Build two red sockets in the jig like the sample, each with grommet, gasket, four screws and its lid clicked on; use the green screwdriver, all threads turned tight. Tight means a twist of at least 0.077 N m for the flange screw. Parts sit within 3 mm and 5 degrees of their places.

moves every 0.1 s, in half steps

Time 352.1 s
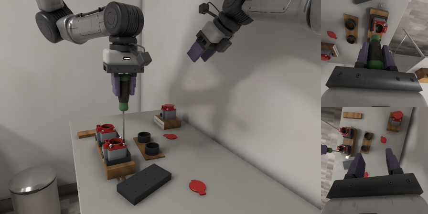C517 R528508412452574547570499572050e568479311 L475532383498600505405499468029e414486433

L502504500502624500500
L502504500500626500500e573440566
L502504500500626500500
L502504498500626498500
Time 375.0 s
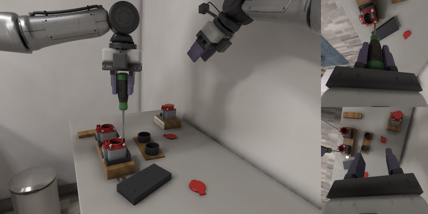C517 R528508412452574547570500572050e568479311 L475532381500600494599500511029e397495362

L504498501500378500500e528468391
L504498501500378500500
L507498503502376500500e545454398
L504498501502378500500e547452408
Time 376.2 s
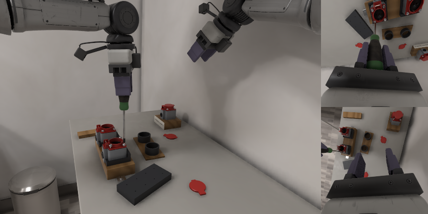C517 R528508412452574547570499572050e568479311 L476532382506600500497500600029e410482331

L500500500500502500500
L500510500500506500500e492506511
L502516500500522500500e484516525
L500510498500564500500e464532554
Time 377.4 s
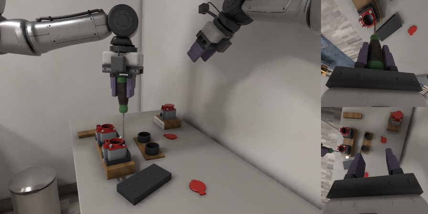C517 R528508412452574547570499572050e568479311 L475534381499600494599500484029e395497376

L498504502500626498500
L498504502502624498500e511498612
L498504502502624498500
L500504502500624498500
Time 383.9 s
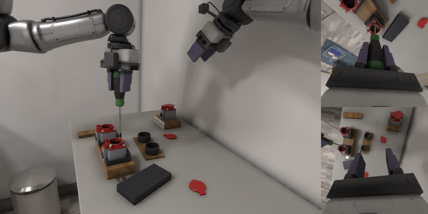C517 R528508412452574547570499572050e568479311 L471532390496600495584500446029e391496392

L498508500500624498500e510488604
L498508502500626498500
L500508502500626498500
L500508502500626498500
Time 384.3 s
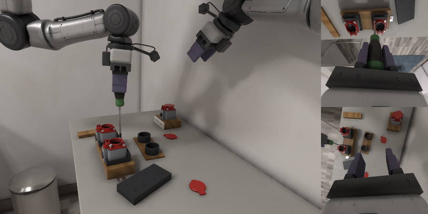C517 R528508412452574547570499572050e568479311 L470532391494600499511500401029e395493412

L500508502500626498500
L502508502500626498500
L502508500502626498500e541462585
L502508500502626498500e547458582
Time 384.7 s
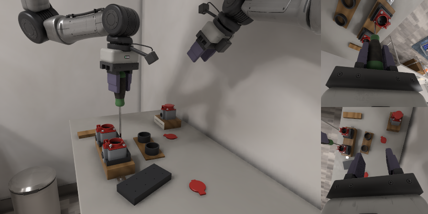C517 R528508412452574547570499572050e568479311 L471532391495600503437499422029e402487430

L502508500500626498500
L504508499500624500500
L504508499500626500500
L502508500500626498500
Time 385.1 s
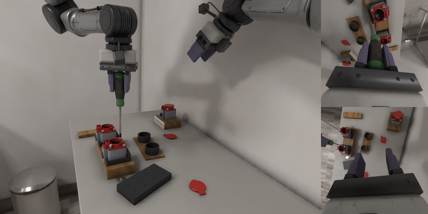C517 R528508412452574547570499572050e568479311 L471532391500600506401499512029e413477445

L502508498500626498500
L502508498500626498500
L502508498500626500500
L501508496500626500500
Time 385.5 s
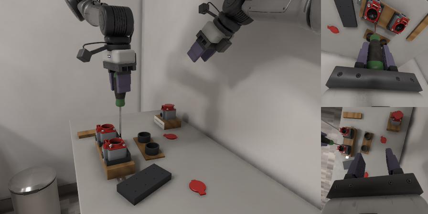C517 R528508413452574547570499572050e568479311 L472532391505600503447500585029e428464456

L499506496502616498500
L500500498500572498500
L500494500500516500500e490504501
L502490500500452500500e414566477
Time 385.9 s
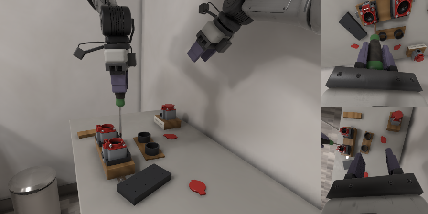C517 R528508412452574547570499572050e568479311 L472532391506600500498500600029e437456460

L498490500500404500500e387588459
L494496501502380500500
L498498502502376500500
L500500502500378500500
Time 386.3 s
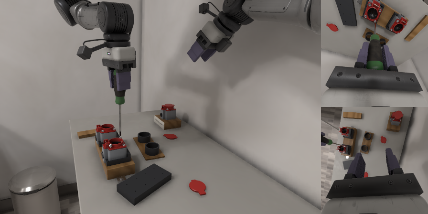C517 R528508412452574547570499572050e568479311 L471530391504600504435500576029e417472450

L498502502500380500500e447550445
L496502501502380500500
L498500498502378500500
L498500498500376500500
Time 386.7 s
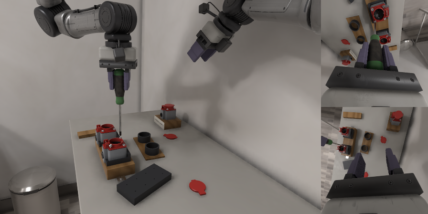C517 R528508412452574547570500572050e568479311 L471531391499600506401500487029e406483437

L498500498500376500500
L498500498500378500500e462534425
L498500498502378500500
L500500498502376500500
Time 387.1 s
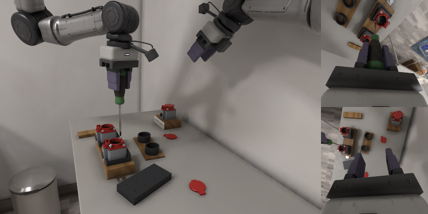C517 R528508412452574547570500572050e568479311 L471531391495600503448500415029e398490421

L499500496500376500500
L501500496500378500500
L502500498500378500500
L502500498502376500500
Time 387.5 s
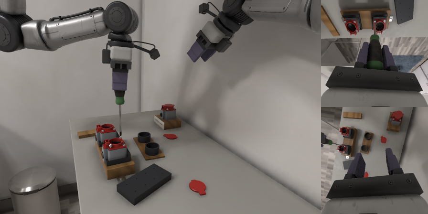C517 R528508412452574547570500572050e568479311 L471531391494600497534499406029e393495400

L502500498502376500500e491510400
L504500497500376500500
L504500499500378500500
L504500497502380500500e514490377
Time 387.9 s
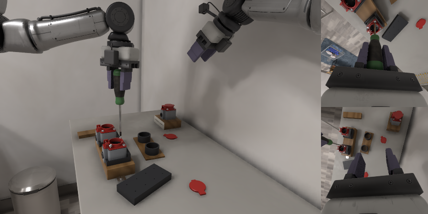C517 R528508412452574547570500572050e568479311 L471531390498600494595500468029e392497378

L504500497502382500500
L504498499502380500500
L504498501502378500500
L504498501500376500500e548466390
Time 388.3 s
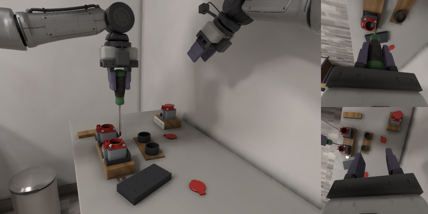C517 R528508412452574547570500572050e568479311 L471531390503600495585500553029e399492353

L504500501500378500500
L505498503502380500500e555460411
L503498504502382500500e541466437
L503498504502416500500e518484473
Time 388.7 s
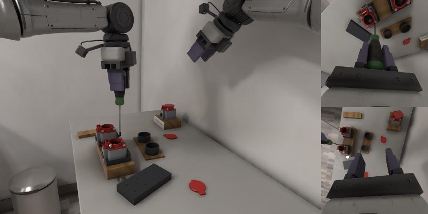C517 R528508412452574547570500572050e568479311 L471531390506600498524501597029e409484335

L503498504502462500500
L502500500
hold
hold
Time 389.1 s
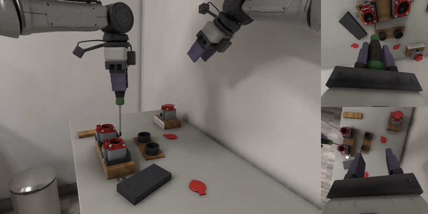C517 R528508412452574547570499572050e568479311 L472531391506600501497500600029e410483334

hold
L500508502500504500500
L500514502498516500500
L500512500498556500500e465528548
L500506498500598498500e440540582
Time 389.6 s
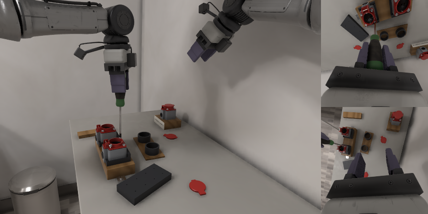C517 R528508412452574547570499572050e568479311 L472532391506600499506501600029e407486338

L499506496500620498500
L500504498500624498500e444538612
L500504498500626500500
L498504498500626498500
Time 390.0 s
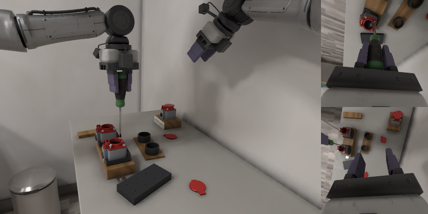C517 R528508412452574547570499572050e568479311 L472533390503600494585501553029e396494360

L496504499502626498500e469516618
L496504501502626498500
L498504502500626500500
L498504502500624500500
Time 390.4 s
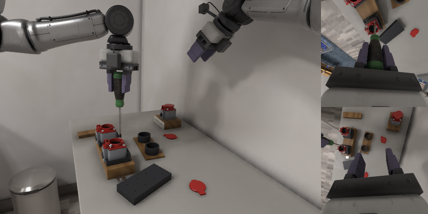C517 R528508412452574547570499572050e568479311 L471533390497600494594500466029e392497383

L498504502502624500500e501494613
L498504502502626498500
L498504502502626498500
L501504504500626498500
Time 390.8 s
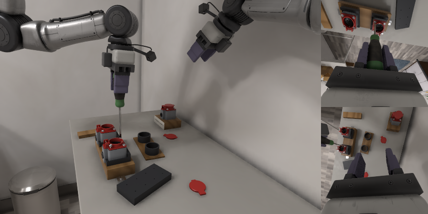C517 R528508412452574547570499572050e568479311 L470533391494600498533500406029e393495405

L501504504500626498500
L503504504502626498500
L502504502502626498500
L502504502502626498500e540464589
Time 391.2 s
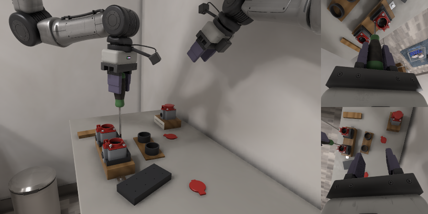C517 R528508412452574547570499572050e568479311 L470533391494600503446500416029e399489424

L502504502502626498500
L504506501500626498500
L504506501500626500500
L504504499500626498500
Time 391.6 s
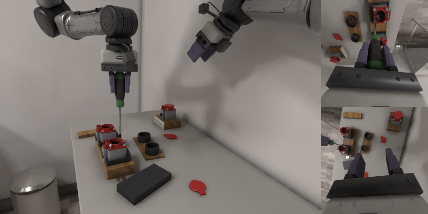C517 R528508412452574547570499572050e568479311 L471533392499600506401499489029e409481440

L502504498502624498500
L502506498500624498500
L504506497500626498500
L504506497500626498500
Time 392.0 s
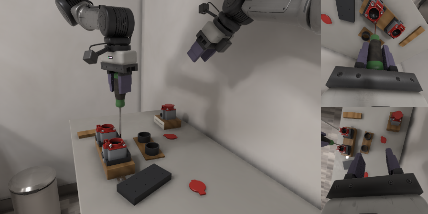C517 R528508412452574547570499572050e568479311 L471533391503600504422500562029e421469453

L501506496500626498500
L502504498500616498500
L500498498500572498500
L500492498502516498500e494500501
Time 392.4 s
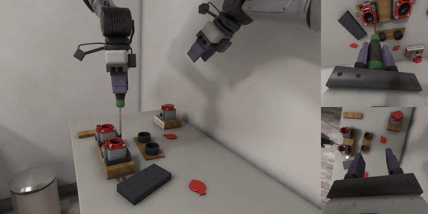C517 R528508412453574547570499572050e568479311 L472533391506600499496501600029e436456460

L500488500502452500500e439546483
L498490502500404500500
L498496502500380500500
L498498502500376500500
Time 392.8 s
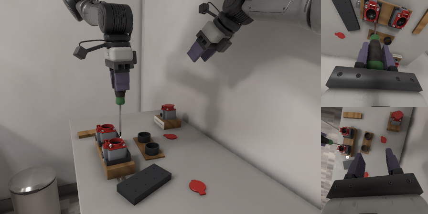C517 R528508412452574547570500572050e568479311 L472531391505600503444500583029e422468454

L498500500500376500500
L496500501502378500500
L498500500502380500500e453546444
L498500500500380500500
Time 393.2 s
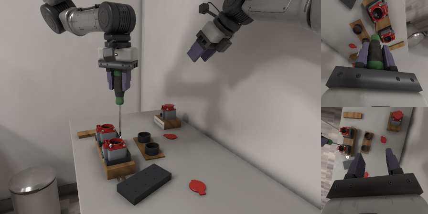C517 R528508412452574547570500572050e568479311 L471531391501600506402500519029e409479442

L498500500500380500500
L498502498500378500500
L497502496500378500500
L498500498500376500500
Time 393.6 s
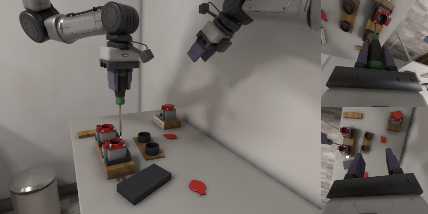C517 R528508412452574547570500572050e568479311 L471531391496600504430500428029e400488427

L500500498502376500500
L500500498502376500500
L501500496500378500500e477524413
L501500496500378500500
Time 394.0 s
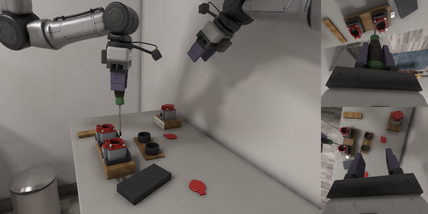C517 R528508412452574547570500572050e568479311 L470531391494600499513500401029e394494408

L502500498500376500500
L501500496500376500500
L502500498502378500500
L504500499502378500500e503500396
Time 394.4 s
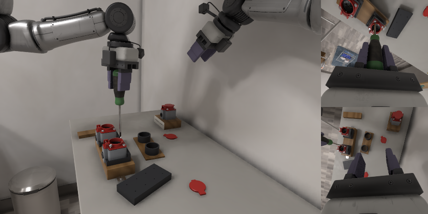C517 R528508412452574547570500572050e568479311 L471531390497600494585500448029e392497386

L504498499500378500500
L504498499500382500500e520488380
L504500499502382500500
L504500499502378500500
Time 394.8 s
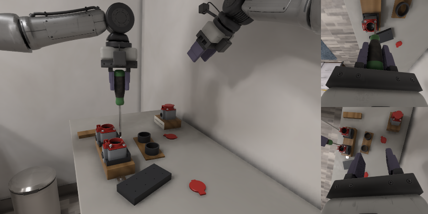C517 R528508412452574547570500572050e568479311 L471531390502600493595501532029e395494362

L504498501502376500500e544470388
L504498501500376500500
L505498503502380500500e562456402
L505498503502384500500e551460425
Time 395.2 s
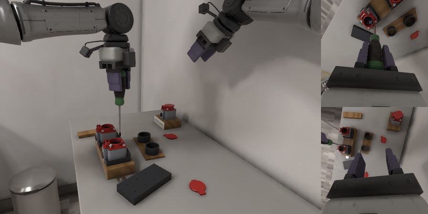C517 R528508412452574547570500572050e568479311 L471531390505600497534501594029e406487339

L502498502502416500500e527478464
L502498502500462500500
hold
hold
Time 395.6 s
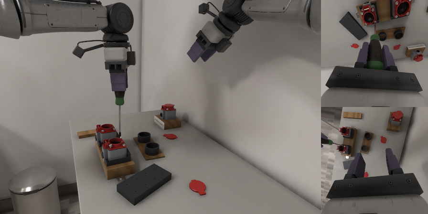C517 R528508412452574547570500572050e568479311 L471531391506600500497501600029e410484334

L502510500502504498500
L502518500502516498500
L502514498500556500500e463526548
L502506498500598500500e444542583
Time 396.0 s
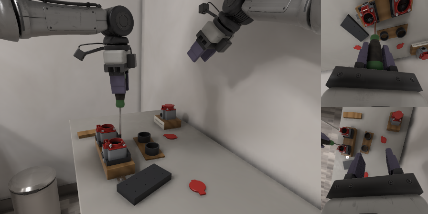C517 R528508412452574547570499572050e568479311 L472533390506600499514500599029e407486338

L500506498500620498500
L498506498500624498500e442538612
L500506498500626498500
L498506498500628498500
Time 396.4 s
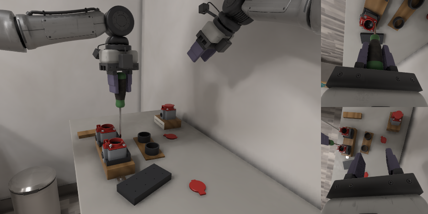C517 R528508412452574547570499572050e568479311 L472533390503600495578501562029e396494360

L498506498502626498500e471516618
L498506498502626498500
L498506502500626498500
L498506502500626498500
